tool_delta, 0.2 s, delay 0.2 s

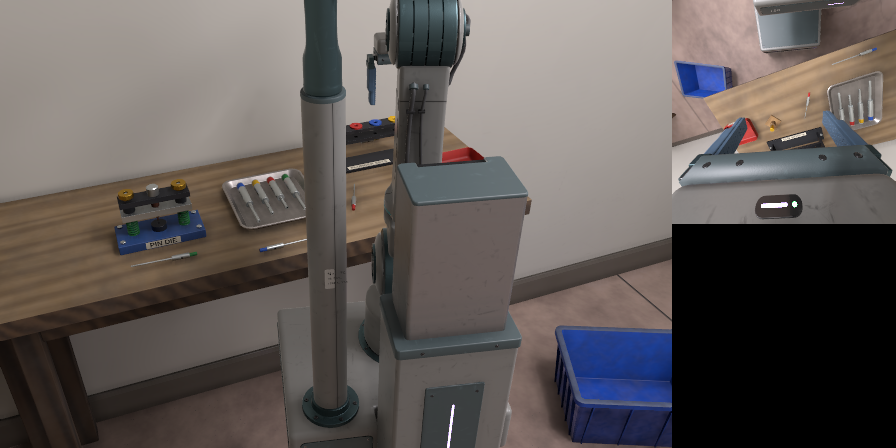R 123 528 1238, 0 100 0, -99 0 -13, 110. Base. Camera 808, -1 56 83, 100 1 0

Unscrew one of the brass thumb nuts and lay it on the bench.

R501499500500500500500 B523500510
